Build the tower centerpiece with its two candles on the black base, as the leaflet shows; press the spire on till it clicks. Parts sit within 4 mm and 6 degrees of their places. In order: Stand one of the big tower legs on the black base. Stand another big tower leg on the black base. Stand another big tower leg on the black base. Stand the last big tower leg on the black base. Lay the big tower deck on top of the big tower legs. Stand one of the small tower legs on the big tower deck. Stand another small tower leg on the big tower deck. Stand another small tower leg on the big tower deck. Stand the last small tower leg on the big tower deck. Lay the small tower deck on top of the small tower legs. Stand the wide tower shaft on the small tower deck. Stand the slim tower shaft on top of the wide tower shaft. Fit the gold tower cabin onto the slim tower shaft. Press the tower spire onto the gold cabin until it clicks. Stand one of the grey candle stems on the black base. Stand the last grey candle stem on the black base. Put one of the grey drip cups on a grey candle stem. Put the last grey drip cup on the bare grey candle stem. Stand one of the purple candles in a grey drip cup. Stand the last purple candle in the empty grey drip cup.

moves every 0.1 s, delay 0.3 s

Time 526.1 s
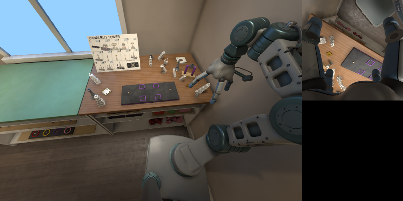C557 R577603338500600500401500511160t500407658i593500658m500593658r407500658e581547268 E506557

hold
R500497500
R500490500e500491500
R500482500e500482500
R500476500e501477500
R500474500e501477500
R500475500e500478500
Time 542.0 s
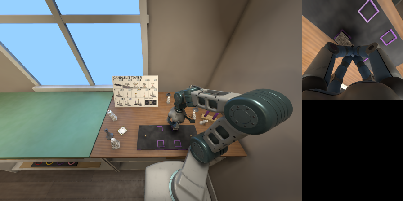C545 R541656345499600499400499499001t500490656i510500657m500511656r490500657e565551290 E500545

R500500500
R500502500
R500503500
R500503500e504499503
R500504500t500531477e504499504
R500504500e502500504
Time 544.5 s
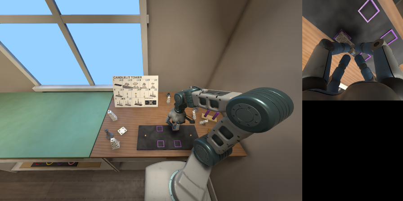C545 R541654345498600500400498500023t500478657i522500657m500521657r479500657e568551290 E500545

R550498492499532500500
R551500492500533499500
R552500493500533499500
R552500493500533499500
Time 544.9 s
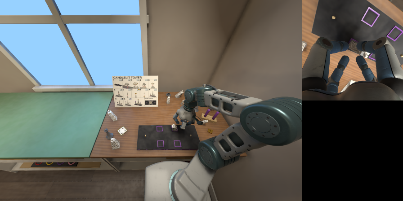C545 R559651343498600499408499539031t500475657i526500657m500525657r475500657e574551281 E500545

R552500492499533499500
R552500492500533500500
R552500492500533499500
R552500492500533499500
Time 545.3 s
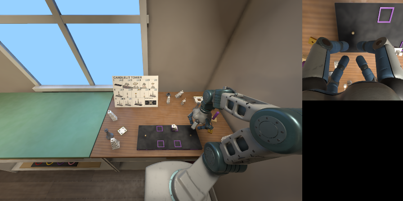C545 R581651340499600500438500578031t500475657i526500657m500525657r475500657e576551277 E500545

R552500493500533499500
R552500493500533499500
R552500492499533499500
R551500492500533499500
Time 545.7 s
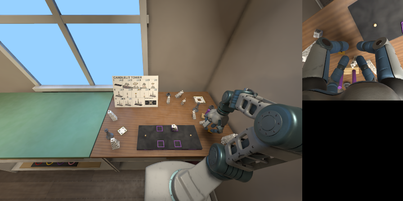C545 R606651336499600500489500599031t500475657i526500657m500525657r475500657e579551278 E500545

R552500492500533499500e522503509
R551500492500533499500
R549501493500531499500
R541502494500527499500
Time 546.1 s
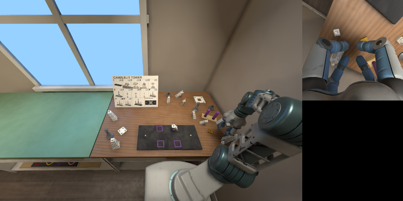C545 R629651332499600500538501593031t500475657i526500657m500525657r475500657e587552283 E500545

R533504495500522499500
R520509497500516499500
R508513499500509499500
R501509500500504499500
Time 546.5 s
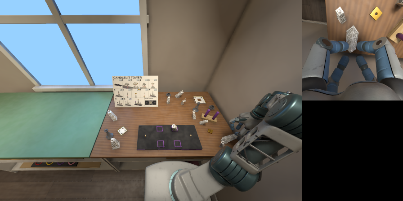C545 R644652330499600500567501574031t500475657i526500657m500525657r475500657e596554288 E500545

R500503500
hold
hold
R499505500
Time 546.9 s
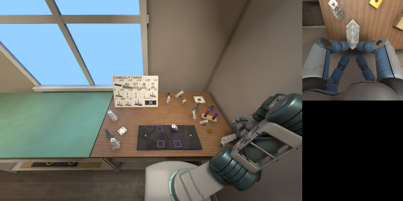C545 R647655330500600500574500568031t500475657i526500657m500525657r475500657e598555289 E500545

R500511500
R500515501
R500515500
R499513500
R500510500
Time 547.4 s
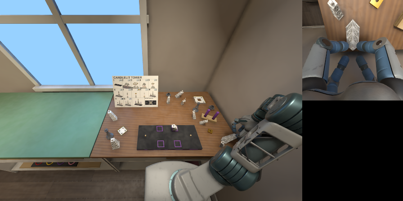C545 R647659330500600500574500568031t500475657i526500657m500525657r475500657e600556291 E500545

hold
hold
hold
Rt500504500i496500500m500496500r505500500
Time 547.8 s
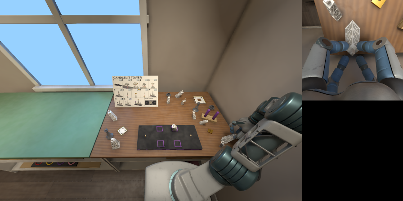C545 R646664330500600500573500568031t500475657i526500657m500525657r475500657e601557292 E500545

hold
Rt500505500i496500500r505500500
Rt500505500i495500500m500496500r505500500
Rt500505500m500496500r505500500
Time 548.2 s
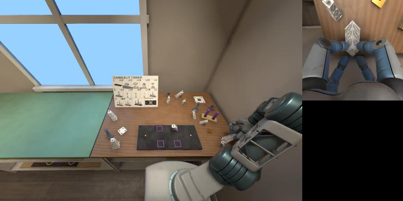C545 R647664330500600500573500568028t500476657i524500657m500523657r477500657e601557292 E500545

Rt500505500i495500500r505500500
Rt500505500i495500500m500496500r505500500
Rt500505500i495500500m500496500r505500500
Rt500505500i495500500m500496500r505500500
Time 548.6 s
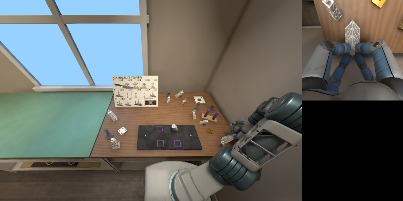C545 R647664330500600500573500568017t500482657i519500657m500519657r483500657e601557292 E500545

Rt500505500i495500500m500496500r505500500
Rt500505500i495500500m500496500r506500500
Rt500502499i498500499m500499500r503500499
R500501500t500514491i478500486m500479487r523500485
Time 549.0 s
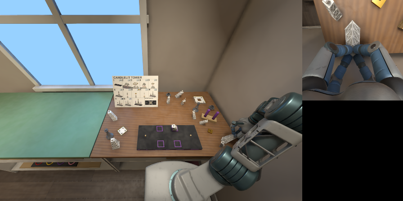C545 R647664330500600500573500568008t500488658i514500658m500515657r487500658e601557292 E500545

Rt500527480i461500468m500461469r540500466
Rt500534471i452500452m500453453r548500450
Rt500533473m500454455
R500498500r547500452
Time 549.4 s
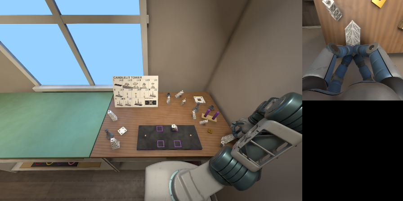C545 R647664330500600500573500568003t500490657i512500657m500513657r490500658e601557292 E500545

R500494500t500532474
R500489500
R500486500
R500487500
